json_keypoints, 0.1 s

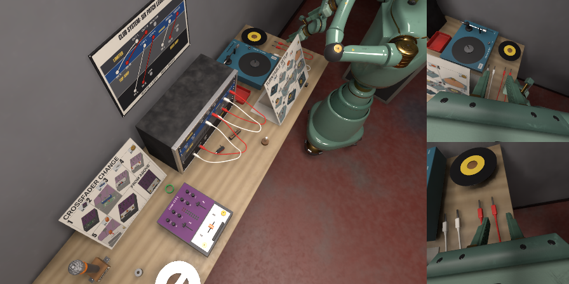R 554 -104 58, 66 -15 -74, -24 -97 -1, 36. L 496 23 328, 68 -8 -73, -13 -99 -1, 36. Base. Camera 669 1386 1298, 12 -44 -89, -97 -26 0
{"right": {"points": [475.0, -85.6, 146.6, 560.7, -76.9, 58.4, 547.5, -131.1, 57.9]}, "left": {"points": [414.6, 32.2, 415.3, 492.2, -5.0, 327.1, 499.5, 50.7, 327.9]}, "base": [0.0, 0.0, 0.000]}

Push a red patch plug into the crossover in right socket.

{"right": {"points": [496.1, -83.1, 128.2, 581.7, -74.0, 40.1, 568.8, -128.2, 39.6]}, "left": {"points": [415.0, 32.5, 415.2, 492.6, -4.8, 327.0, 499.9, 51.0, 327.8]}}
